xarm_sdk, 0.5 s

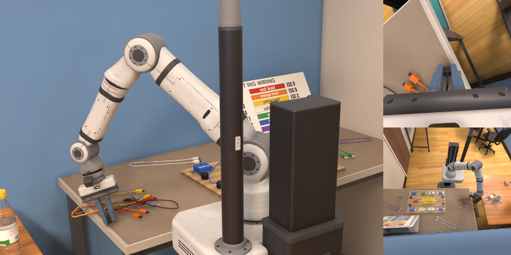R 388 312 843, -24 -18 -95, 30 92 -25, 14. Base. Camera -1044 737 1576, 85 -43 -29, -46 -89 -3
arm.set_servo_cartesian([387.7, 312.3, 843.0, -165.5, -9.6, 159.2])
arm.set_gripper_position(107)
base.move(0.0, 0.0, 0.0)

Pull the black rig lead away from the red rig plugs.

arm.set_servo_cartesian([384.9, 313.5, 843.5, -184.9, -10.2, 162.9])
arm.set_gripper_position(1)
